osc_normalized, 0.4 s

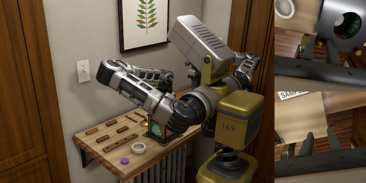R 320 -330 183, 0 1 -100, -5 -100 -1, 33. L 266 28 149, 0 0 -100, -5 -100 0, 26. Base. Camera -369 841 702, 66 -66 -37, -71 -70 -2

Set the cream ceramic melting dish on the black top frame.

[0.000, 0.000, 0.000, 0.000, 0.000, 0.000, 0.40, 0.043, 0.121, 0.199, 0.000, 0.000, 0.000, 0.53, 0.000, 0.000, 0.000]
